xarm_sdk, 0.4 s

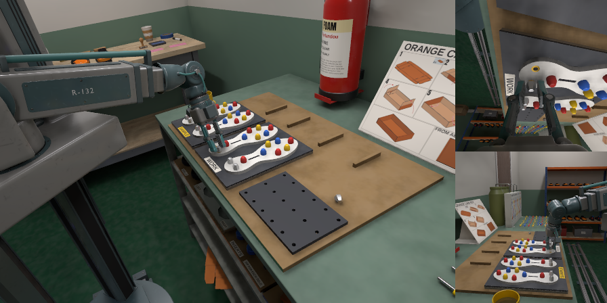R 290 425 59, 34 -13 -93, 35 94 0, 23. Base. Camera 740 -208 525, -46 70 -54, 87 47 -12
arm.set_servo_cartesian([290.0, 425.1, 58.9, -179.7, 21.5, 159.4])
arm.set_gripper_position(200)
base.move(0.0, 0.0, 0.0)

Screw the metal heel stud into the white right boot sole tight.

arm.set_servo_cartesian([294.9, 423.5, 56.8, -179.5, 4.0, 159.5])
base.move(0.1, 0.0, 0.0)
